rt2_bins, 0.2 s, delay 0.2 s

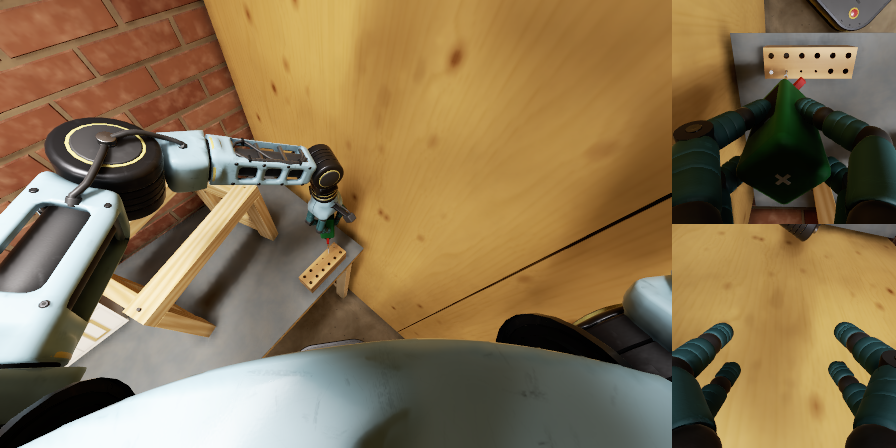R 445 -61 1558, 35 -28 -90, 64 77 1, 78, tips 19 -47 131, 19 47 131, -19 47 131, -19 -47 131. L 464 -29 1032, 3 -1 -100, -63 77 -2, 16, tips 21 15 128, 19 -17 129, -19 -17 129, -19 17 129. Base. Camera 122 -9 1595, 51 -7 -86, -13 -99 0

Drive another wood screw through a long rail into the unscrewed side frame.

0 128 128 128 128 128 128 78 128 128 128 128 128 128 128 128 128 128 128 128 128 128 128 128 128 128 252 128 128 128 128 128 128 128 128 128 128 128 128 128 128 128
